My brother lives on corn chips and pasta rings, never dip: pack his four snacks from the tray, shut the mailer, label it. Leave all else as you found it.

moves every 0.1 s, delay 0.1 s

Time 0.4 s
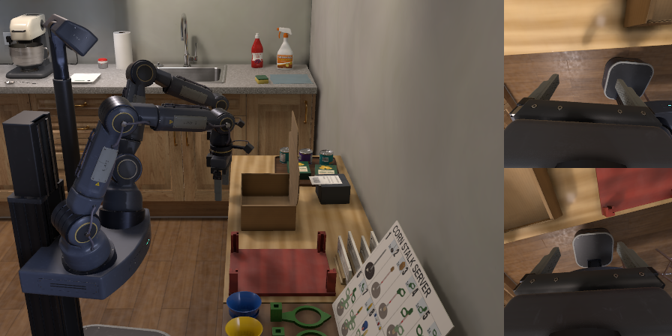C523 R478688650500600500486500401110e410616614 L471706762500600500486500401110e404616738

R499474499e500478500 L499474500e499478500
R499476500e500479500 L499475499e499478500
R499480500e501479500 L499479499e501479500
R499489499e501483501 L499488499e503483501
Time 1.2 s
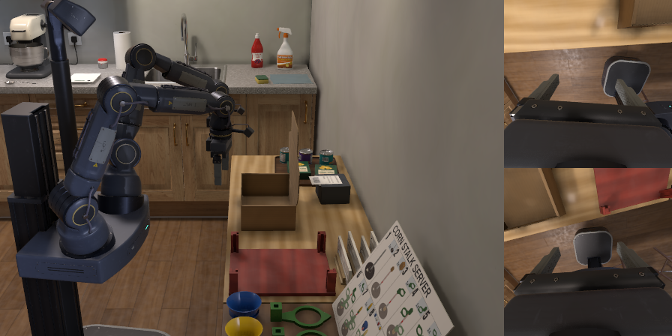C523 R478676650500600500486500401110e410602615 L471695762500600500486500401110e404602739

R498498499
B501503500
B504510501
B508521503
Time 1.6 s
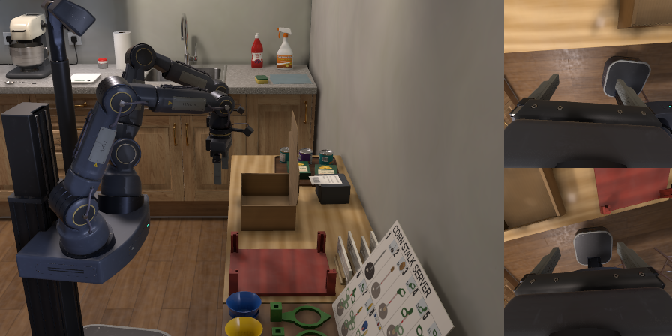C523 R478676651500600500486500401110e410602615 L471694763500600500486500401110e404602739

B512532504
B515541505
B518548506
B521556506
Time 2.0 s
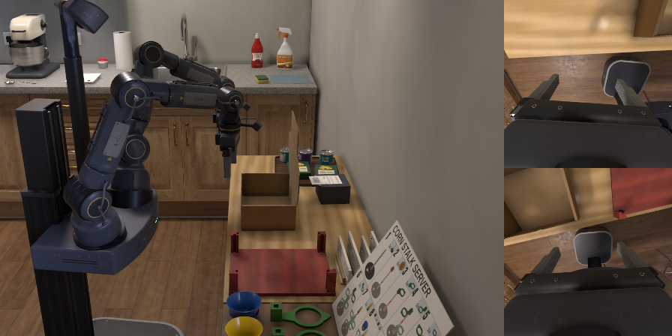C523 R486676666500600500487500401110e417602627 L477694778500600500487500401110e410602751

B522559507
B523562507
B523563507
B523564507
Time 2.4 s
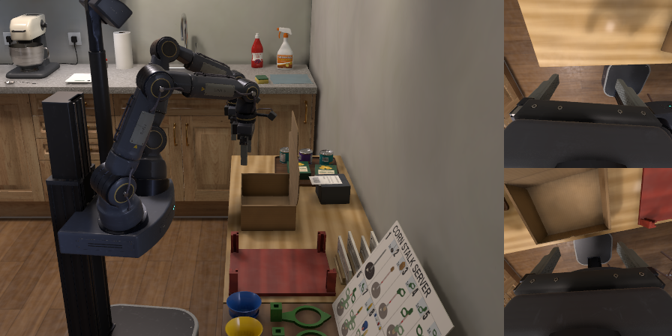C523 R499676692500600500489500401110e430602651 L487694804500600500489500401110e420602775

B522559508
B520555507
B517547506
B515539504
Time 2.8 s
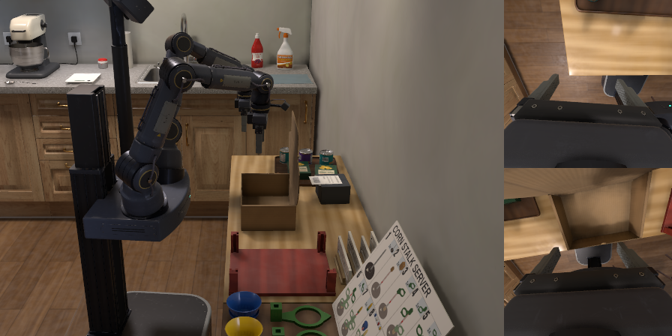C523 R511676719500600500491500400110e443602676 L497695830500600500491500400110e431602800

B512530503
B508520502
B503509501
hold
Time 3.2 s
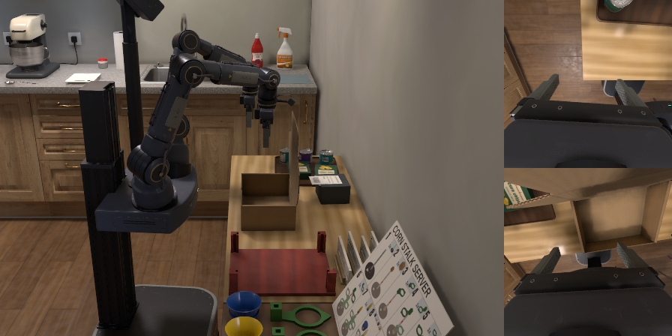C523 R516676730500600500492500400110e450602690 L501695842500600500492500400110e436602813

hold
hold
hold
R500492490501495499500 L509503493499505499500
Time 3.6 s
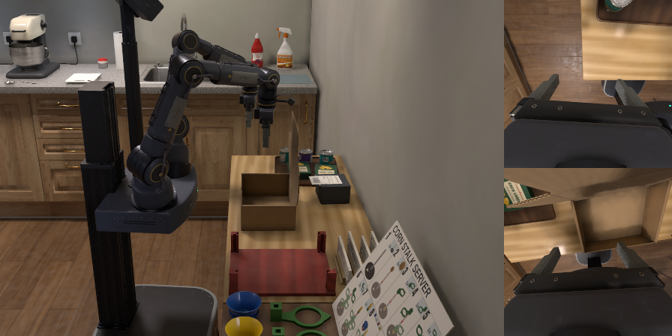C523 R516676730500600500492500400110e450602690 L501694842500600500492500400110e436602814

R501484479502490497460 L518506485499510498496
R503484470502486496460 L522508481499514498500
R503488467502483496460 L522507482498516498500
R503491467503483497500 L521507483497517498500
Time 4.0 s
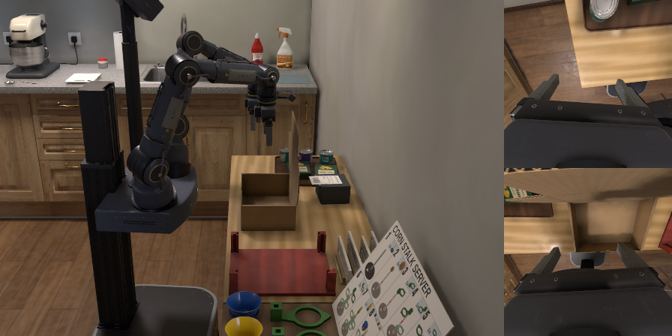C523 R517671721504600503508502400110e447600684 L509698836502600498476498403108e440603815

R503491467503483497500 L520507484497517497500
R503491466502482496460 L520507484498517497500
R503492465502482496460 L520507484498518497500
R503493466503483496462 L520506484497518497500
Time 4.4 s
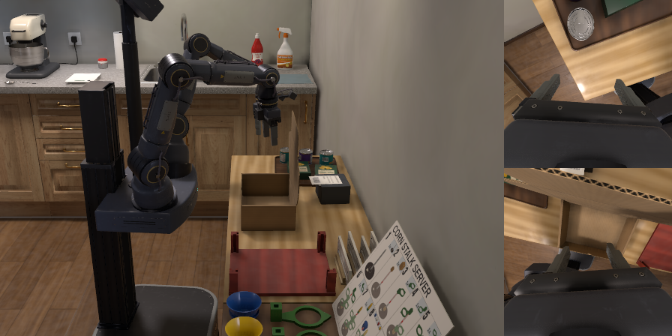C523 R518667707508599508534505406070e443599673 L518701829504600493452496412106e447606817

R504493466503483496500 L519506485497517497500
R504494466503482496500 L519506484498518497500
R504495467503482496500 L518506485498518497500
R505495468503482496500 L518507485497517498500
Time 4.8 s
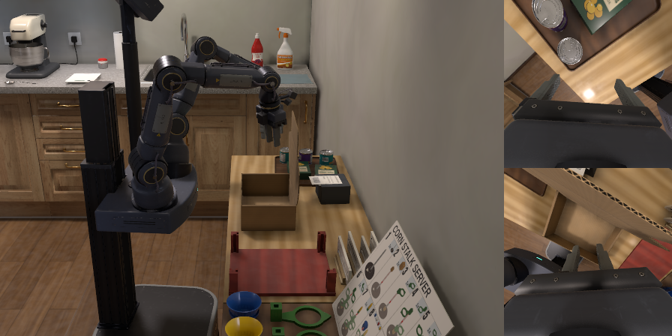C523 R521665693510598515557507418032e439599665 L526704823505599488431495428106e454609819

R506495468502482496500 L518507485497517498500
R507497469502483497500 L518506485498517497500
R507498469503483497500 L518506485498517497500
R508498470503482497500 L518507485498517497500
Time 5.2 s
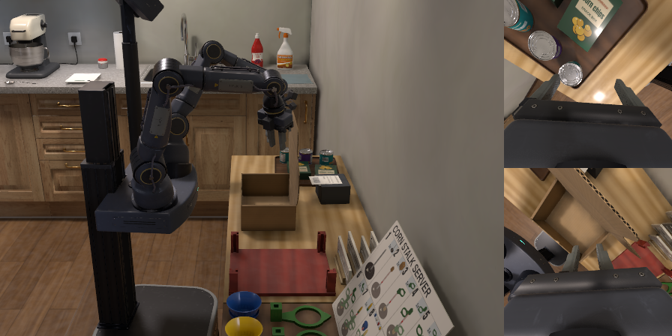C523 R524663680510597522577506436032e439600660 L534707817504598483415495448106e461614821

R509499471503482497500 L518507485497517497500
R511500471503482497500 L519508485497518497500
R512501472503482497500 L519508485498518497500
R512501472503482497500 L518508484498517497500
